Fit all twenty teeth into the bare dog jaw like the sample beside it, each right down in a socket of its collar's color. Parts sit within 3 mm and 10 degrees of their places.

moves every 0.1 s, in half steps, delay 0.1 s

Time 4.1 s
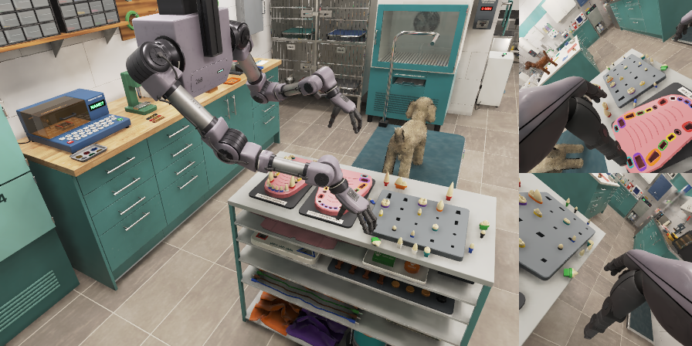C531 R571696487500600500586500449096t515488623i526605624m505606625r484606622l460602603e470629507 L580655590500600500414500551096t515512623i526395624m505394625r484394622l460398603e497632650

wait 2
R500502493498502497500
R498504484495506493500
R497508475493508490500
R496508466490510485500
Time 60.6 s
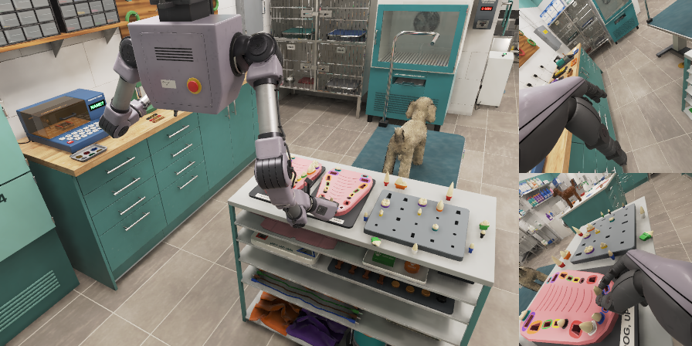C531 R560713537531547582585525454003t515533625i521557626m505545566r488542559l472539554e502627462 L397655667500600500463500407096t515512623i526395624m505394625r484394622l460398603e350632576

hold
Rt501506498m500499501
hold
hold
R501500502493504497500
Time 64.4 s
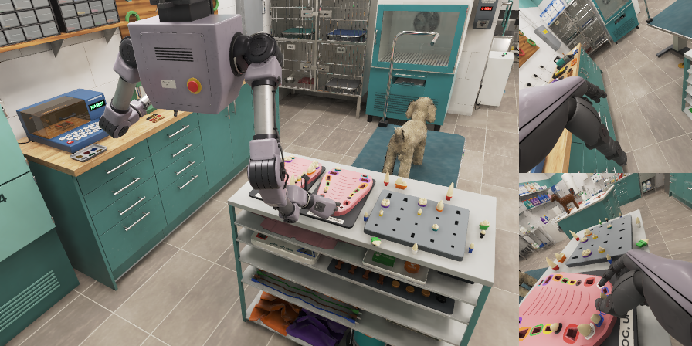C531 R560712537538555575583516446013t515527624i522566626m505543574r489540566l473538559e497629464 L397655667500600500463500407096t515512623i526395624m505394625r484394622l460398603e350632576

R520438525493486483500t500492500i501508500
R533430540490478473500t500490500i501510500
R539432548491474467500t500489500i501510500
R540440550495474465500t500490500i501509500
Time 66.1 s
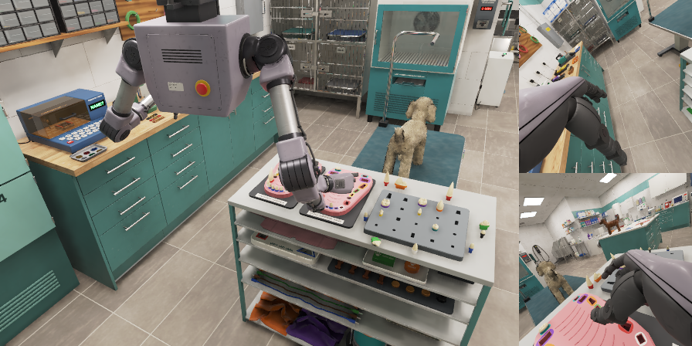C531 R578691548532549581595482474038t515510624i524583626m505543574r489540566l473538559e519626457 L399655656500600500467500406096t515512623i526395624m505394625r484394622l460398603e355632566

B476448531
B474444534
B472441536
B471439537
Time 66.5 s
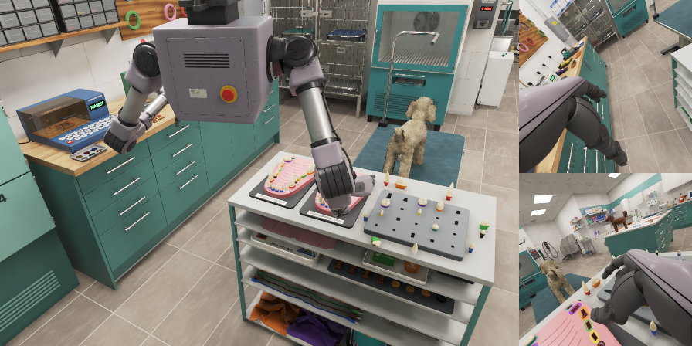C531 R593691543524549584597482483038t515510624i524583626m505543574r489540566l473538559e542626447 L404655633500600500476500403096t515512623i526395624m505394625r484394622l460398603e368632540

B471438538
B471439537
B472442535
B474446533
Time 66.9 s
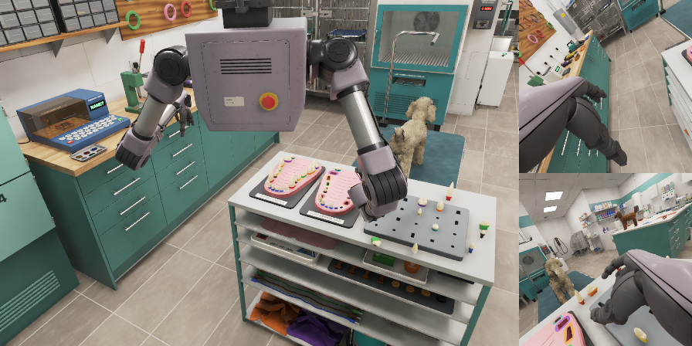C531 R611691538514549586598482494038t515510624i524583626m505543574r489540566l473538559e571626437 L414655606500600500487500401096t515512623i526395624m505394625r484394622l460398603e388632510

B476449531
B479455527
B482462523
B486471518
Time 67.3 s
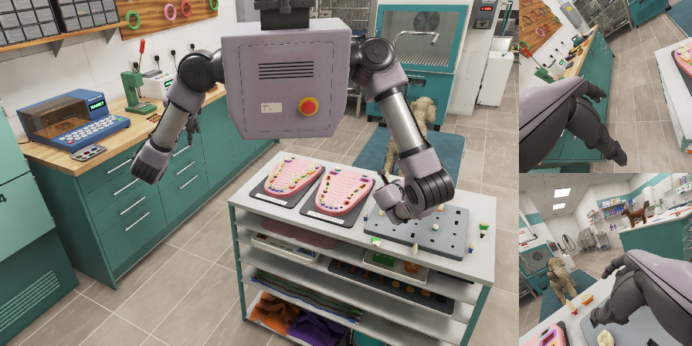C531 R626691536506549587598482503038t515510624i524583626m505543574r489540566l473538559e596626431 L423655586500600500496500400096t515512623i526395624m505394625r484394622l460398603e407632487

B489479513
B494488508
hold
hold
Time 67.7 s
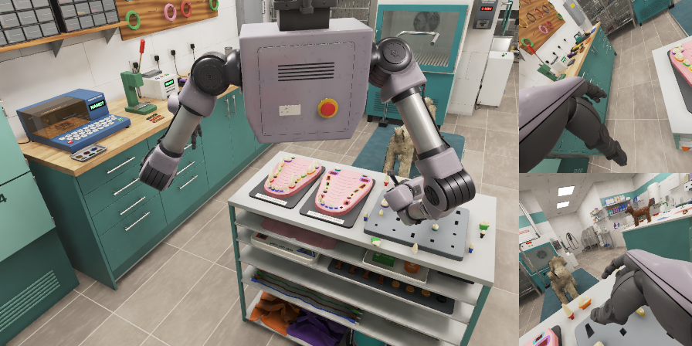C531 R632691535503549587598482507038t515510624i524583626m505543574r489540566l473538559e608626430 L427655578500600500500500400096t515512623i526395624m505394625r484394622l460398603e417632477

hold
hold
hold
hold
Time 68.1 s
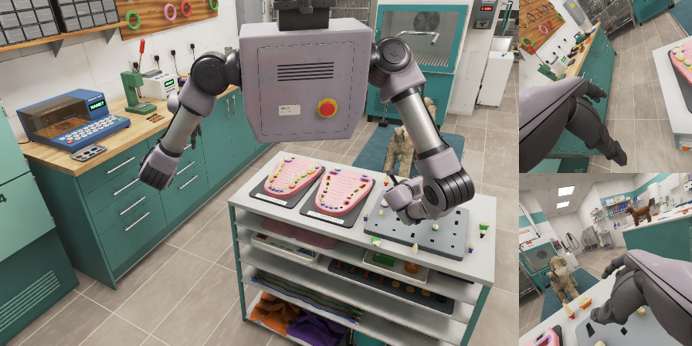C531 R631691536503549587598482507038t515510624i524583626m505543574r489540566l473538559e608626430 L427655579500600500500500400096t515512623i526395624m505394625r484394622l460398603e417632477

R500496500505504507500
R503494500510510515500
R506498501517518527500
R507502500525524539500
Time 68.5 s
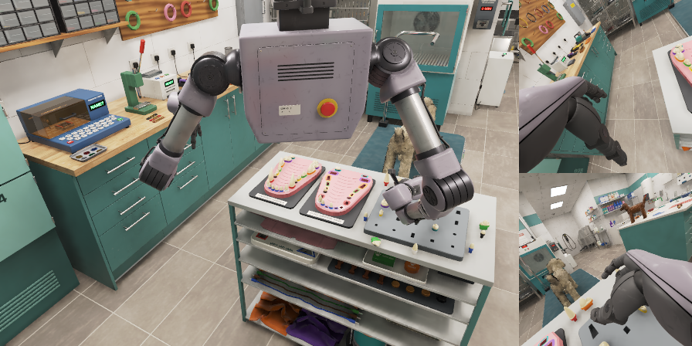C531 R632690536504545589599490501038t515510624i524583626m505543574r489540566l473538559e607626430 L427655579500600500500500400096t515512623i526395624m505394625r484394622l460398603e417632477

R507506500530528545500
R507506500532530548500
R507506503534530547500
R505506504532532546500
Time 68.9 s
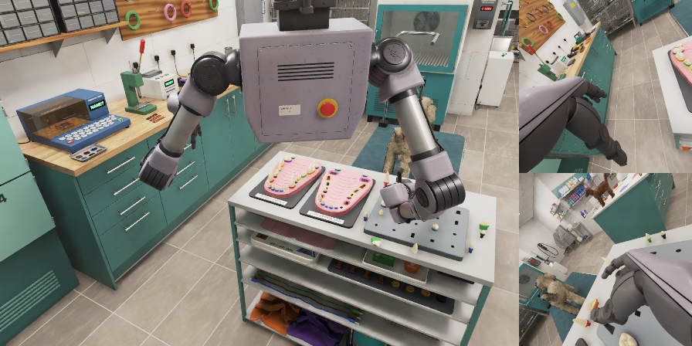C531 R634691536511526596595526482038t515510624i524583626m505543574r489540566l473538559e604628431 L427655579500600500500500400096t515512623i526395624m505394625r484394622l460398603e417632477

R505506504531532544500
R504504502534532544500
R505504504534532544500
R505506504534532544500
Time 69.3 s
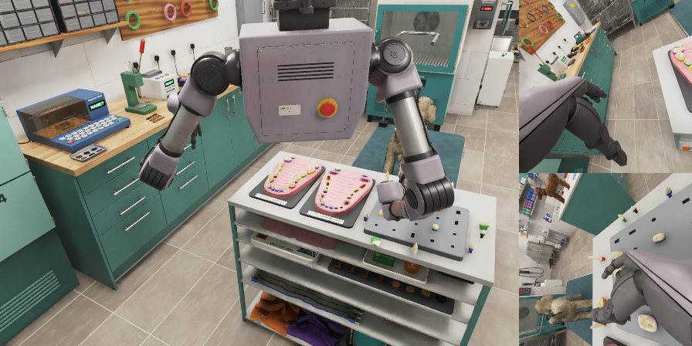C531 R635691537529508595574562472038t515510624i524583626m505543574r489540566l473538559e599631433 L427655579500600500500500400096t515512623i526395624m505394625r484394622l460398603e417632477

R505506504536532543500
R505506504537532542500
R503506505536532541500
R505506507535532542500
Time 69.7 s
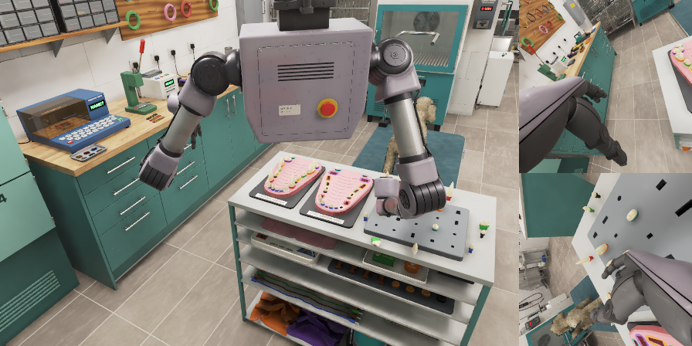C531 R637692537551496586543588479038t515510624i524583626m505543574r489540566l473538559e596634435 L427655579500600500500500400096t515512623i526395624m505394625r484394622l460398603e417632477

R506504508536532543500
R505504507536532541500
R506504505536532541500
R507504507537534542500
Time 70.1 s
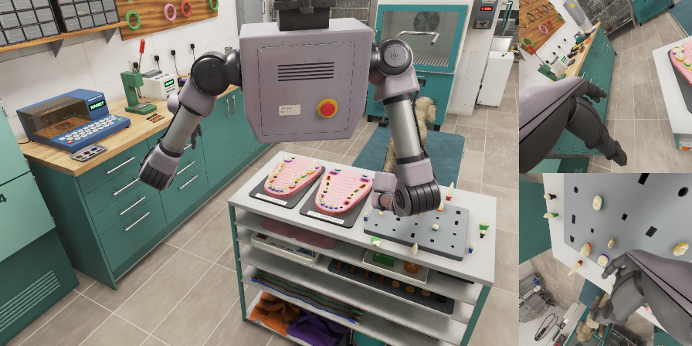C531 R639693538572494569510599499038t515510624i524583626m505543574r489540566l473538559e594636438 L427655579500600500500500400096t515512623i526395624m505394625r484394622l460398603e417632477

R507504507537534542500
R506504508536534541500
R507504507536534541500
R510504507536534541500
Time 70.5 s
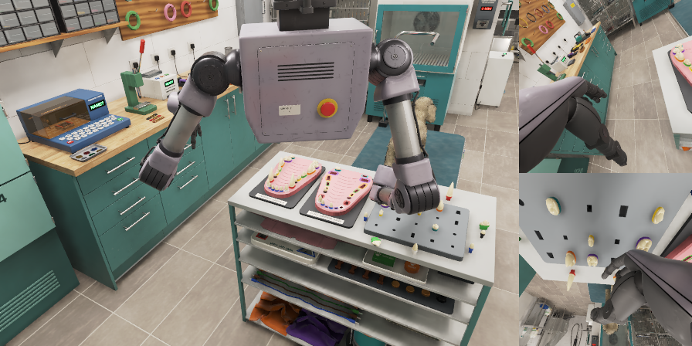C531 R641694539588503548482594528038t515510624i524583626m505543574r489540566l473538559e595637440 L427655579500600500500500400096t515512623i526395624m505394625r484394622l460398603e417632477

R510504507536534543500
R510504507536534543500
R512504506535534542500
R513504508533536543500
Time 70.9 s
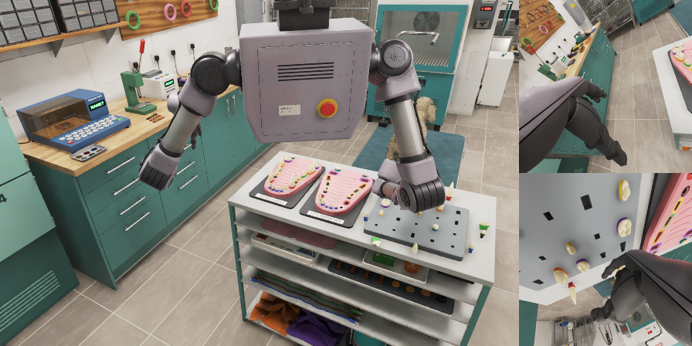C531 R644696540594522527466574558038t515510624i524583626m505543574r489540566l473538559e599636441 L427655579500600500500500400096t515512623i526395624m505394625r484394622l460398603e417632477

R513504508531536544500
R515506507530538542500
R515506504530538542500
R515506507528538544500
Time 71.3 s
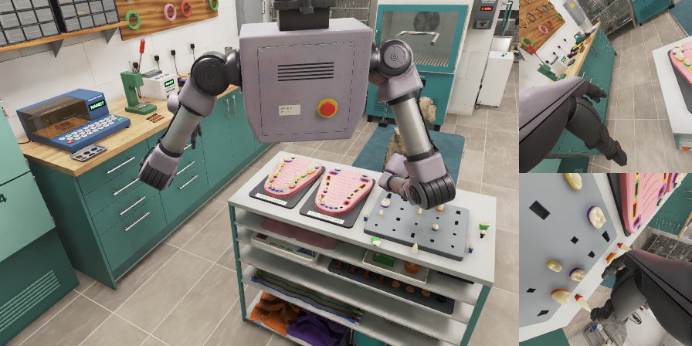C531 R647698540588547509466546582038t515510624i524583626m505543574r489540566l473538559e605635443 L427655579500600500500500400096t515512623i526395624m505394625r484394622l460398603e417632477

R516508506527540545500
R517508507526542543500
R516510506525542541500
R518510504522542541500
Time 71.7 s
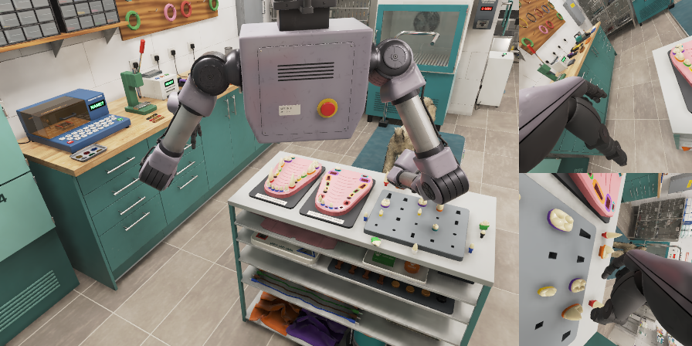C531 R650701541569573497483519597038t515510624i524583626m505543574r489540566l473538559e613632445 L427655579500600500500500400096t515512623i526395624m505394625r484394622l460398603e417632477

R518510504522546541500
R518510504521546539500
R517514503519546540500
R520514503518548539500
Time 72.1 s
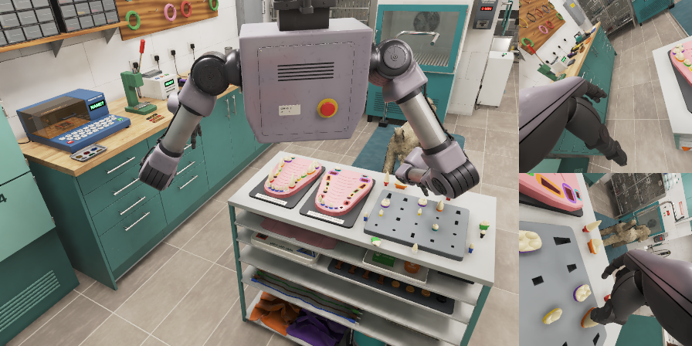C531 R652704542541591492514503599038t515510624i524583626m505543574r489540566l473538559e620629447 L427655579500600500500500400096t515512623i526395624m505394625r484394622l460398603e417632477

R520512503517550537500
R517514503515548536500
R516518501515544531500
R513520501512540528500
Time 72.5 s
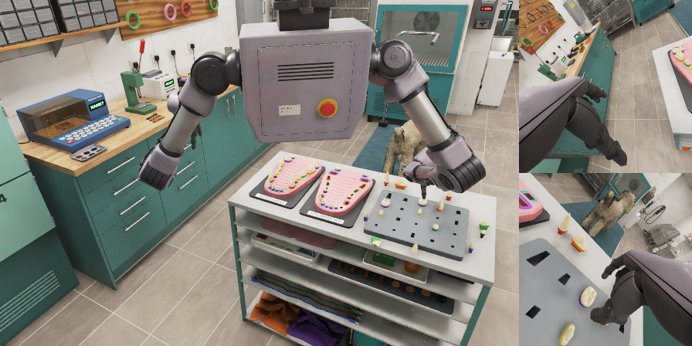C531 R655708543511599494549500587038t515510624i524583626m505543574r489540566l473538559e625627450 L427655579500600500500500400096t515512623i526395624m505394625r484394622l460398603e417632477

R507524500508526519500
R503526500503512508500
R500518500501504502500
hold
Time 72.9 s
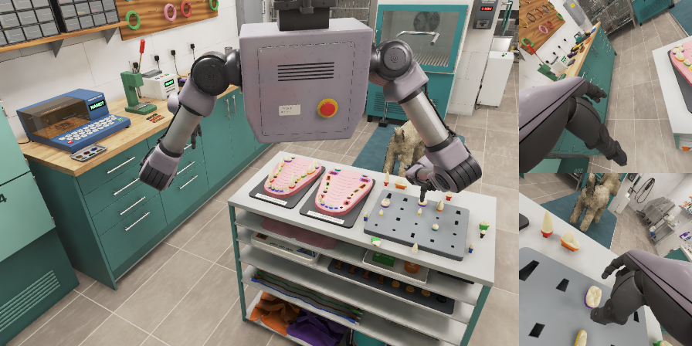C531 R656713543498600499563502578038t515510624i524583626m505543574r489540566l473538559e625629452 L427655579500600500500500400096t515512623i526395624m505394625r484394622l460398603e417632477

hold
hold
hold
R503510500500498497500t501505500i500497500
R504520499501498494500t500506500i499495500
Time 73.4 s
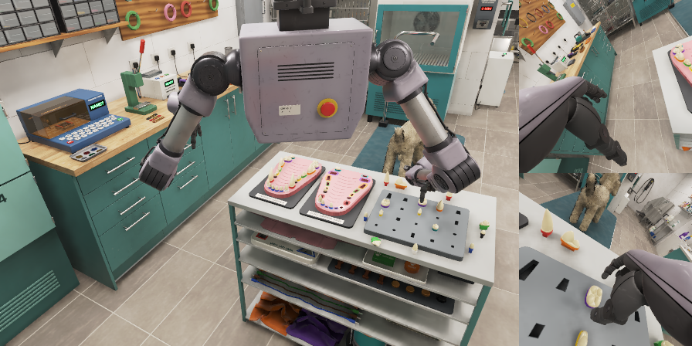C531 R656713543499600499563502578038t515510624i524583626m505543574r489540566l473538559e624629453 L427655579500600500500500400096t515512623i526395624m505394625r484394622l460398603e417632477

R502528499501498494500
R500528500502498496500t500503500i500495500
R500522500t500502500i499495500
R500514500t500503500i499495500
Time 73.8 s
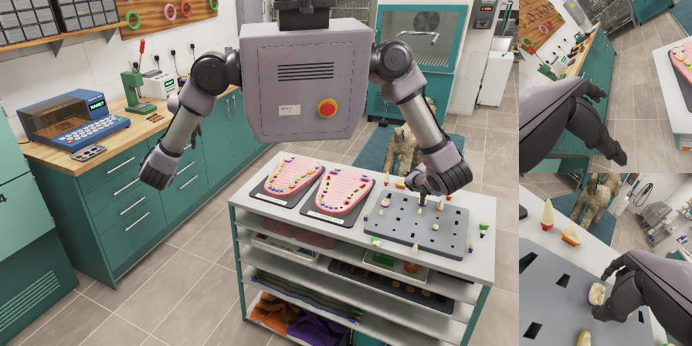C531 R657718543502600500562499579030t515515624i523578626m505543574r489540566l473538559e620632455 L427655579500600500500500400096t515512623i526395624m505394625r484394622l460398603e417632477

Rt500504500i499494500
Rt500504500i499494500
Ri500496499
R500498500t501510498i499491497m500500498r500500498l500500499
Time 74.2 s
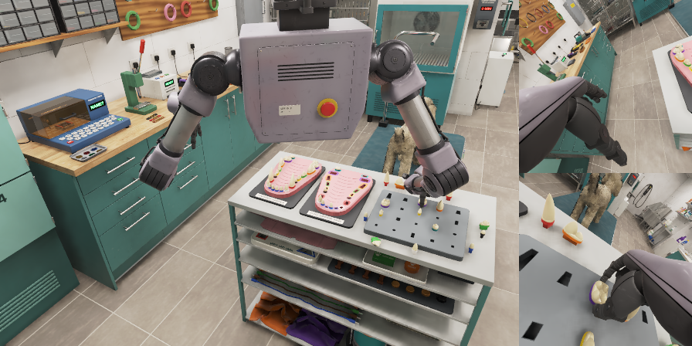C531 R657720543502600500562498579026t515517625i523572626m505543574r489540566l473538559e619633455 L427655579500600500500500400096t515512623i526395624m505394625r484394622l460398603e417632477

R500486500t502517497i499485496m500500497r500500497l500500497
R500470500t502518497i499484496m500500497r500500497
R498452501t502518497i498483496m500500497r500500497l500500498
R493446507500496500500m500500497r500500497l500500498
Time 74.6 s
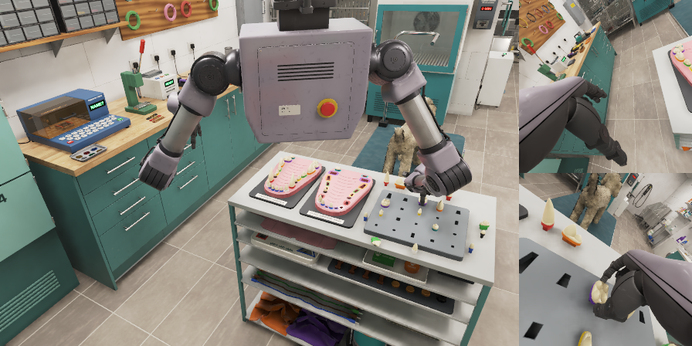C531 R657717543502600500562499579024t514519624i523571625m505543571r489540563l473538557e621631454 L427655579500600500500500400096t515512623i526395624m505394625r484394622l460398603e417632477

R473464524500484500500m500500497r500500497l500500498
R449486541500472500500t504517496m500500497r500501497l500500498
R427496559501462502500
R415500567500456503500m500500497r500501498l500501498
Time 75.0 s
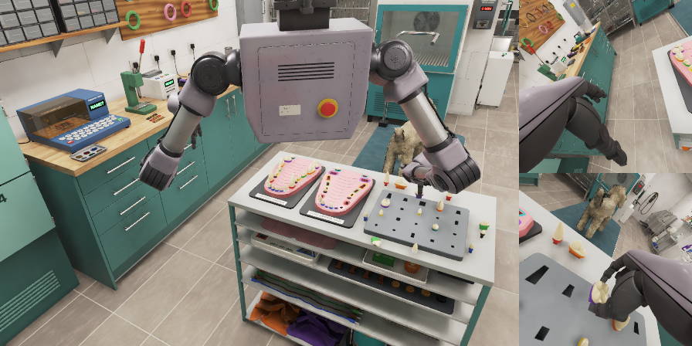C531 R651709548502600500553498585023t513519624i523571626m505544567r489540559l473538554e623630453 L427655579500600500500500400096t515512623i526395624m505394625r484394622l460398603e417632477

R413500571498452501500
R413498571500452500500m500501497r500501498l500501498
R410498574501450502500
R408500575498448501500
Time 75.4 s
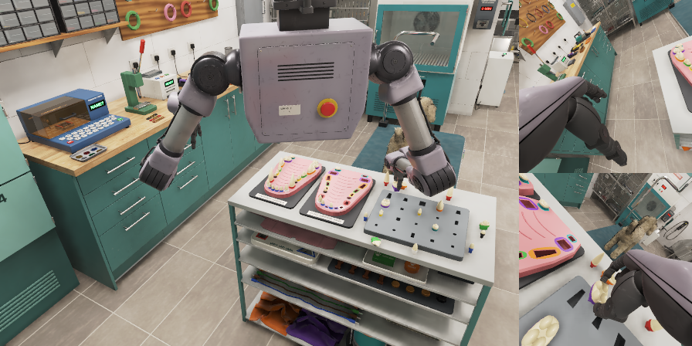C531 R632709563501600501521499598023t514519624i523571626m505544564r488542557l473539552e613638462 L427655579500600500500500400096t515512623i526395624m505394625r484394622l460398603e417632477

R404500578498446501500r500501499l500501499
R402498580501446502500
R400500581501446502500
R402500580498446501500
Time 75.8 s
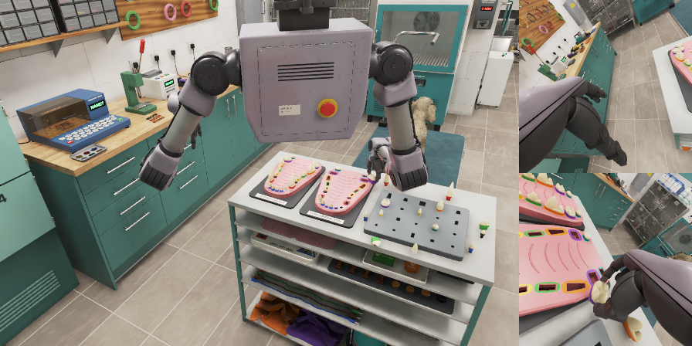C531 R611709580500600501481499598024t514519624i523571626m505545563r488543556l472540551e602644478 L427655579500600500500500400096t515512623i526395624m505394625r484394622l460398603e417632477

R402498580498446501500
R403498581500446500500
R408498575500450500500
R417500569500454500500
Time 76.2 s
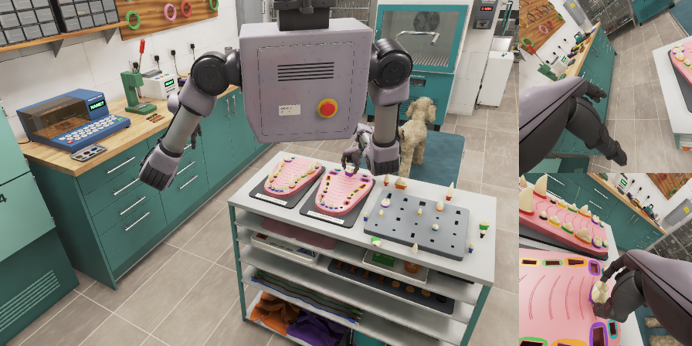C531 R590709597499600500444500583024t514519624i523571626m505545563r488543555l472540551e590643501 L427655579500600500500500400096t515512623i526395624m505394625r484394622l460398603e417632477

R445506544500470500500
R470512524500484500500
R492512506500494500500
R498502501500498500500
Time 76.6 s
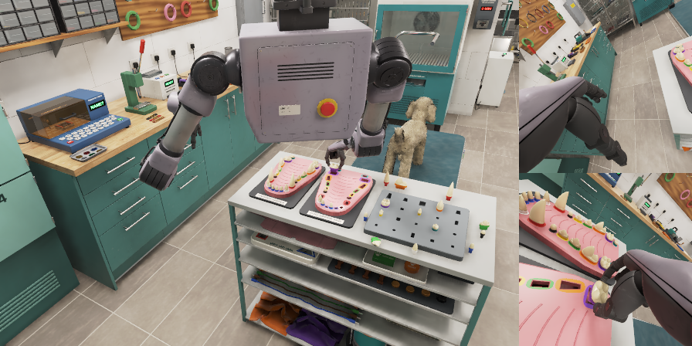C531 R577711607499600500426500567024t514519624i523572626m505545563r488543555l472540551e583637519 L427655579500600500500500400096t515512623i526395624m505394625r484394622l460398603e417632477

R500500500
hold
hold
hold
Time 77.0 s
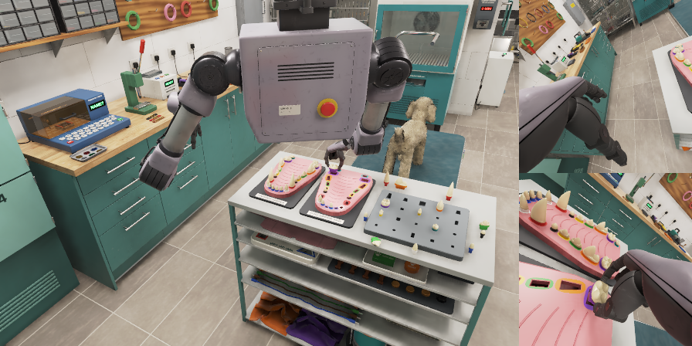C531 R576711608499600500425500566024t514519624i523572626m505545563r488543555l472540551e583636520 L427655579500600500500500400096t515512623i526395624m505394625r484394622l460398603e417632477

hold
R501504502502500499500
R501508502503500498500
R501514502
R500518500
R500516500
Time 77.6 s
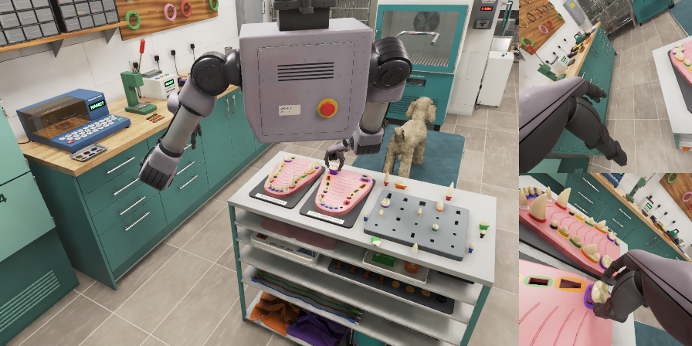C531 R577713608500600501425500566024t514519624i523572626m505545563r488543555l472540551e583636520 L427655579500600500500500400096t515512623i526395624m505394625r484394622l460398603e417632477

R500514500
R500514500
R501510502
R501506502
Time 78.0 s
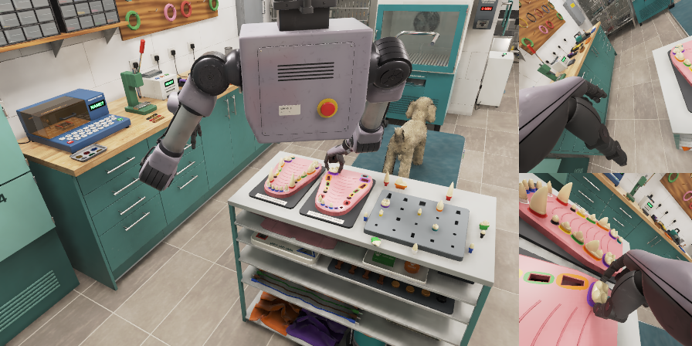C531 R577716608500600501425500566024t514519624i523572626m505545563r488543555l472540551e583635522 L427655579500600500500500400096t515512623i526395624m505394625r484394622l460398603e417632477

hold
hold
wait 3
R500500500t503513498i499486497
R502502499t501504499i500495499
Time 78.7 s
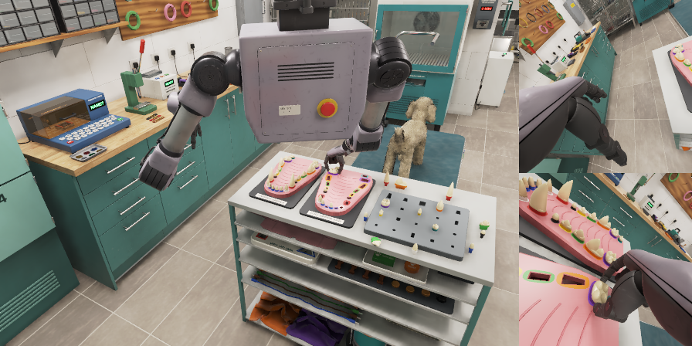C531 R577717608500600501425500566024t514519624i523572626m505545563r488543555l472540551e583635522 L427655579500600500500500400096t515512623i526395624m505394625r484394622l460398603e417632477

Rt500499500i500501500
hold
Ri500501500
Rt500499500
Rt500497500i500503500
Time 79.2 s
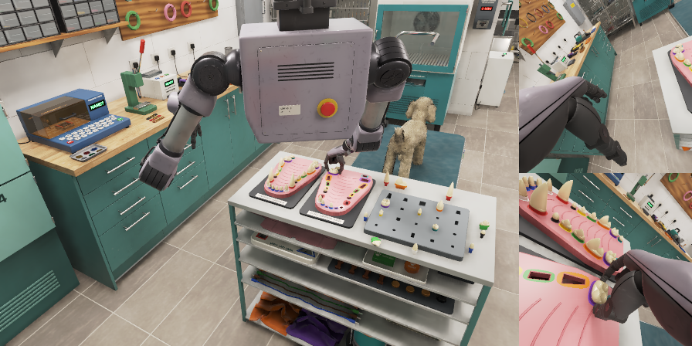C531 R577717608500600501425499566027t514517624i523574626m505545563r488543555l472540551e583635522 L427655579500600500500500400096t515512623i526395624m505394625r484394622l460398603e417632477

Rt501493500i501508500m500499503r500499503l500499502
R500500500t501495500i501509500m500499507r500499505l500499504
R500496500i501508499m500498507r500499506l500499504
R500482500i500501500m500500506r500499506l500499505
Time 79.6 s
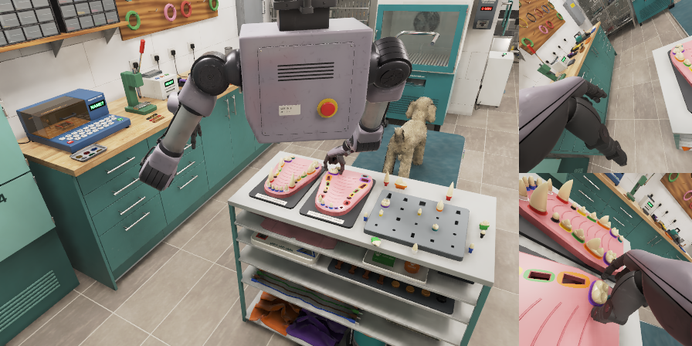C531 R577717608500600501425500566036t515512624i524582626m505543568r488542559l473539554e583635522 L427655579500600500500500400096t515512623i526395624m505394625r484394622l460398603e417632477

R502468496m500501505r500499505l500499504
R515462477t500501500i500497500r500499504l500499504
R531462454m500500502
R552478424i500499500
